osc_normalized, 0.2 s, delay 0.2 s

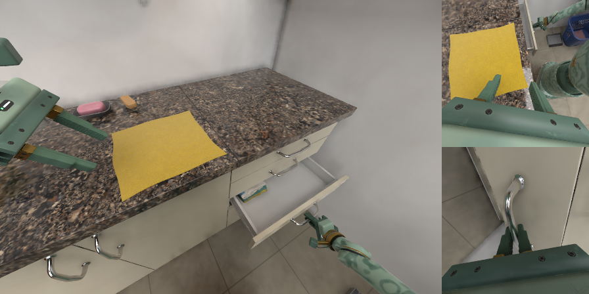R 471 -404 24, 79 15 -59, 54 28 79, 12. L 415 239 544, 21 -51 -83, -98 -16 -14, 60. Base. Head 0 46. Camera 228 1 743, 70 0 -72, 0 -100 0

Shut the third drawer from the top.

[0.100, 0.055, -0.001, 0.000, 0.000, 0.000, 1.00, 0.000, 0.000, 0.000, 0.000, 0.000, 0.000, -0.09, 0.000, 0.000, 0.000, 0.000, 0.000]
